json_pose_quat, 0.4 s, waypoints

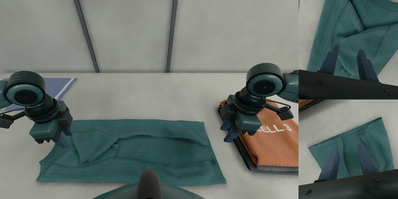R 361 -256 962, 0 1 -100, -99 16 1, 36. L 345 272 953, 1 2 -100, 99 16 2, 36. Base. Head 0 42. Camera 113 0 1334, 74 0 -67, 0 -100 0
{"right": {"position": [0.361, -0.256, 0.962], "rotation": [0.000, 0.647, -0.763, -0.004], "gripper": 0.036}, "left": {"position": [0.345, 0.272, 0.953], "rotation": [0.001, -0.646, -0.763, -0.012], "gripper": 0.036}, "base": [0.000, 0.000, 0.000], "head": [0.000, 0.731]}

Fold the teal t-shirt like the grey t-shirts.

{"right": {"position": [0.361, -0.257, 0.962]}, "left": {"position": [0.345, 0.271, 0.953], "rotation": [0.002, -0.647, -0.763, -0.013]}, "base": [-0.011, -0.027, 0.000], "head": [0.000, 0.729]}
